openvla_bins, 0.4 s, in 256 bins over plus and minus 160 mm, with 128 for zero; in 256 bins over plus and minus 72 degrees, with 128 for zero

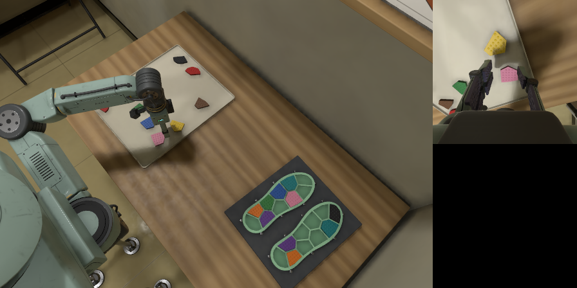R -181 -61 1007, 1 40 91, 29 88 -39, 50. Base. Camera 962, 0 -40 -91

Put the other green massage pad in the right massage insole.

67 79 154 128 114 96 106 128 128 128
